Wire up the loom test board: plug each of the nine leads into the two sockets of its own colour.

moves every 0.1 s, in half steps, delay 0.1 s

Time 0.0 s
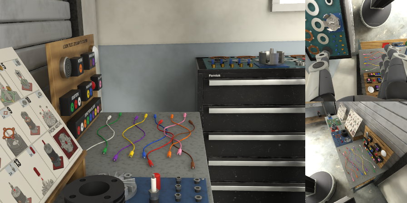C514 R602476608500600500477500403152t500408676i530590678m500590678r470590678e655378530

hold
Ri500503499r500503499
Ri500513494r500513494
Ri500520490r500520490
Ri500528482r500528482
Ri500522485r500522485
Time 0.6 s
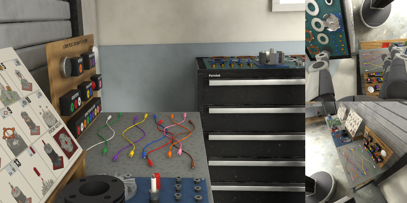C514 R602476608500600500477500403152t500408676i530609669m500590678r470609669e655378530

Ri500515489r500515489
Ri500508494r500508494
hold
Rt500501500m500499500
R488500496t500509500m500491500
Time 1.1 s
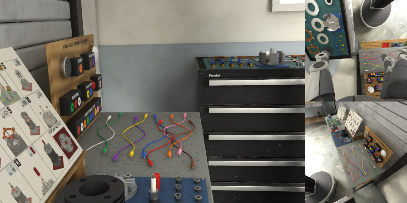C514 R602476608500600500477500403152t500407676i530624658m500590678r470624658e655378530

R472500488t500512500m500488500
R472500488t500511500m500489500
R486500494t500509499m500490499
R498500500t500508499m500489499
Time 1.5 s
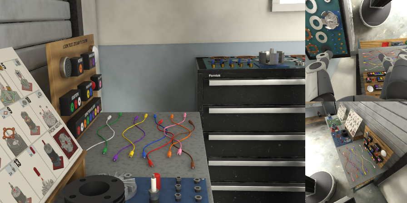C514 R597476606500600500477500403135t500419676i530623658m500577679r470623658e654378531

Rt500507500m500489500
Rt500507500m500488500
Rt500507500m500488500 B504500500
Rt500507500m500488500 B516500500
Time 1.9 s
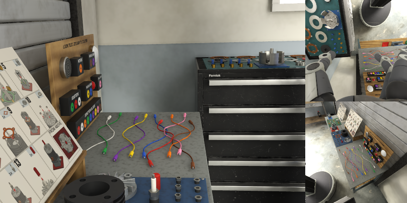C514 R597476606500600500477500403113t500427676i530623658m500564678r470623658e654378531

Rt500508500m500488500 B531500500
Rt500508499m500488499 B544500500
Rt500509500m500488495 B552500500
Rt500510500m500488489 B556500500
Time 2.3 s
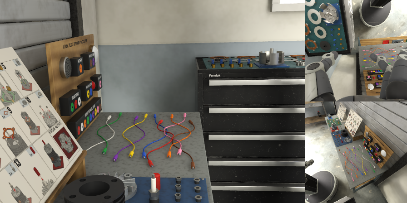C514 R582476609500600500477500403090t500436676i530623658m500549678r470623658e636378535

Rt500510500m500487483 B555500500
Rt500510500m500489487 B549500500
Rt500509499m500489492 B540500500
Rt500511493m500490498 B527500500
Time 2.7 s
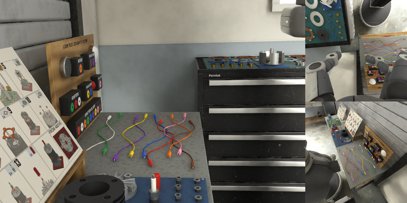C514 R559476615500600500477500403064t500446676i530623658m500533661r470623658e615378540

Rt500512488m500487499 B512500500
Rt500512485m500490500
Rt500513487m500495500
Rt500510492m500497500
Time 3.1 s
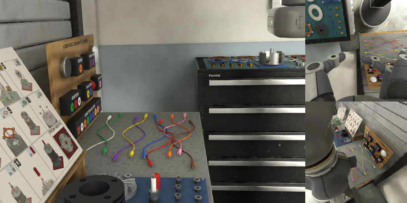C514 R556476616500600500477500403036t500461664i530623658m500520660r470623658e612378541

Rt500508496
Rt500506499
Rt500505501
Rt500507501
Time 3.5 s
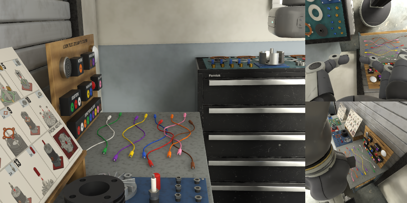C514 R555476616500600500477500403025t500471657i530623658m500519660r470623658e612378540

hold
Rt500505500
Rt500501499m500498499
R500508500t500505497i500499501m500490495r500499501e500510500
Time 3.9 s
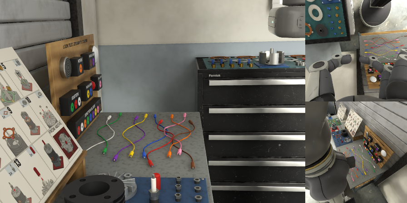C514 R555476616500600500477500403019t500477658i530623658m500519660r470623658e612378540

R500524500t500501499i500501499m500498499r500501499e500524500
R500538500t500507497i500498501m500491496r500498501e500536500
R500538500t500501501i500502498m500506503r500502498e500540500
R500530500i500503497r500503497e500534498
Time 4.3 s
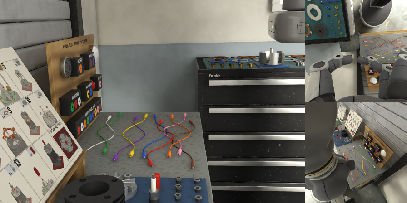C514 R555483616500600500477500403008t500480656i530621661m500512657r470621661e612385541

R500514500i500505496m500507503r500505496
Rt500499501i500505496r500505496
hold
Ri500501499r500501499
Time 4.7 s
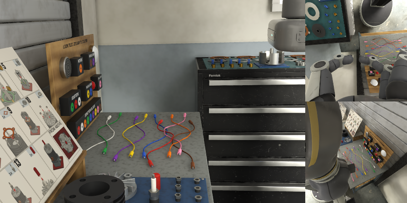C514 R555485616500600500477500403015t500480657i530624658m500518660r470624658e612387541

Ri500501499r500501499
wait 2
R500502500
R498506502
R496508504502502500500
R494512506
